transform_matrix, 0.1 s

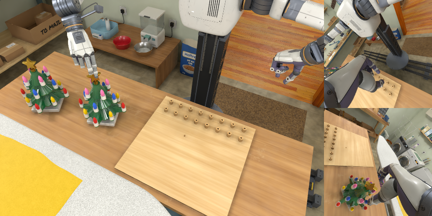R 619 -260 281, 0 0 -100, 61 80 1, 71, tips 15 -2 126, 19 96 127, 4 71 121, -10 40 66, -21 39 59. L 379 380 303, 0 0 -100, 61 79 0, 10, tips 15 -29 124, 15 -65 125, 6 -43 74, -10 -40 66, -22 -39 60. Base. Camera 1127 301 843, -59 -31 -74, -46 89 0
right matrix: -0.796 0.605 0.005 0.619 0.605 0.796 0.003 -0.260 -0.002 0.005 -1.000 0.281; gripper: 0.071; thumb: 0.015 -0.002 0.126; index: 0.019 0.096 0.127; middle: 0.004 0.071 0.121; ring: -0.010 0.040 0.066; little: -0.021 0.039 0.059
left matrix: -0.792 0.610 0.002 0.379 0.610 0.792 -0.001 0.380 -0.003 0.000 -1.000 0.303; gripper: 0.010; thumb: 0.015 -0.029 0.124; index: 0.015 -0.065 0.125; middle: 0.006 -0.043 0.074; ring: -0.010 -0.040 0.066; little: -0.022 -0.039 0.060
base: 0.000 0.000 0.000

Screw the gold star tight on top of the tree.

right gripper: 0.096; thumb: 0.016 -0.013 0.123; index: 0.023 0.106 0.124; middle: 0.006 0.104 0.126
left matrix: -0.793 0.610 0.002 0.379 0.610 0.793 -0.001 0.380 -0.003 0.000 -1.000 0.303; index: 0.015 -0.064 0.125; little: -0.021 -0.039 0.059
